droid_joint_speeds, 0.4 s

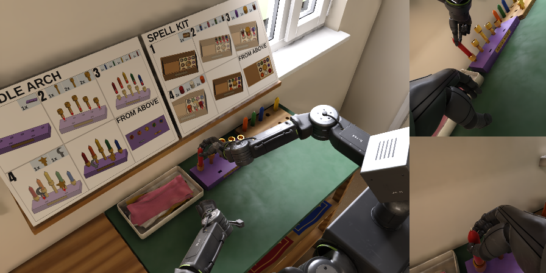R joints 91 11 -103 83 33 -65 152, 664 60 140, 50 56 -66, 74 -67 0, 15, tips 13 27 104, 19 54 105, 5 54 105, -9 36 47, -18 35 43. L joints 103 68 -123 130 37 -39 62, 467 187 69, 15 -8 -99, -88 45 -17, 38, tips 13 -14 105, 18 -64 105, 3 -64 105, -10 -65 102, -23 -67 92. Torso joints 652. Base. Camera 19 597 1091, 53 -45 -72, -65 -76 0

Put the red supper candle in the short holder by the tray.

[-0.03, 0.00, -0.01, 0.00, -0.03, 0.01, 0.01, 1.00, 0.004, 0.000, 0.000, 0.000, 0.000, 0.000, 0.000, 0.000, 0.000, 0.000, 0.000, 0.000, 0.000, 0.000, 0.000, 0.00, 0.00, 0.00, 0.00, 0.00, 0.00, 0.00, 0.53, 0.000, 0.000, 0.000, 0.000, 0.000, 0.000, 0.000, 0.000, 0.000, 0.000, 0.000, 0.000, 0.000, 0.000, 0.000, 0.000, 0.000, 0.000, 0.000]
